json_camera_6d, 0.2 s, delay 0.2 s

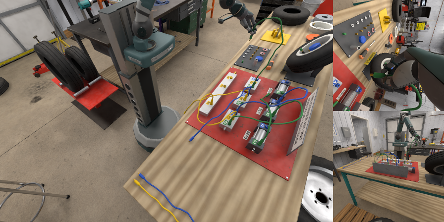R 485 -443 842, 53 82 22, 72 -57 41, 0, tips 14 40 124, 25 60 127, 6 49 124. Base. Camera 1570, -8 -62 -78
{"arm": {"position": [0.485, -0.443, 0.842], "rotation": [-0.456, 0.059, 0.888, 0.717, -0.567, 0.405], "gripper": 0.000, "thumb": [0.014, 0.040, 0.124], "index": [0.025, 0.060, 0.127], "middle": [0.006, 0.049, 0.124]}, "base": [0.000, 0.000, 0.000]}

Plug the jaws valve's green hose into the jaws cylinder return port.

{"arm": {"position": [0.522, -0.434, 0.801], "rotation": [-0.392, 0.049, 0.919, 0.748, -0.564, 0.350], "gripper": 0.000, "thumb": [0.016, 0.049, 0.122], "index": [0.023, 0.052, 0.124], "middle": [0.006, 0.047, 0.123]}, "base": [0.000, 0.000, 0.000]}
